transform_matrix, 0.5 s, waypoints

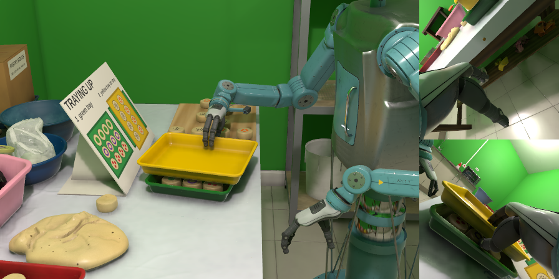R 507 -102 838, 20 53 -83, 27 78 56, 33, tips 15 23 124, 21 71 125, 4 71 125. L 275 240 695, 0 0 -100, -100 0 0, 96, tips 15 12 123, 21 -106 124, 4 -106 125. Base. Camera 560 1309 1449, -3 -92 -39, -100 4 -1
right matrix: -0.942 0.270 0.200 0.507 0.336 0.780 0.528 -0.102 -0.014 0.565 -0.825 0.838; gripper: 0.033; thumb: 0.015 0.023 0.124; index: 0.021 0.071 0.125; middle: 0.004 0.071 0.125
left matrix: 0.000 -1.000 0.000 0.275 -1.000 0.000 0.001 0.240 -0.001 0.000 -1.000 0.695; gripper: 0.096; thumb: 0.015 0.012 0.123; index: 0.021 -0.106 0.124; middle: 0.004 -0.106 0.125
base: 0.000 0.000 0.000

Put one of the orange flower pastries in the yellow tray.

right matrix: -0.942 0.270 0.200 0.500 0.336 0.780 0.528 -0.118 -0.014 0.565 -0.825 0.872; gripper: 0.034; index: 0.021 0.071 0.126
